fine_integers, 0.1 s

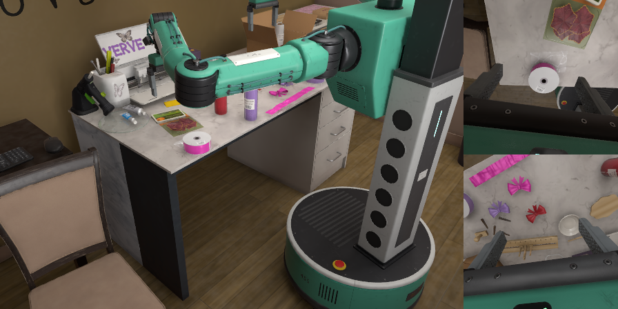R 575 60 974, 0 0 -100, 0 100 0, 110. L 453 554 870, 0 0 -100, 6 -100 0, 110. Camera -682 1090 1385, 69 -48 -54, -58 -82 -1
57530,5986,97412,-4,-31391,31,11000,45311,55412,86999,31379,910,-32,11000

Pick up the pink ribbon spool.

57510,5987,97424,4,-31404,13,11000,44151,54760,86365,31108,4738,-75,11000
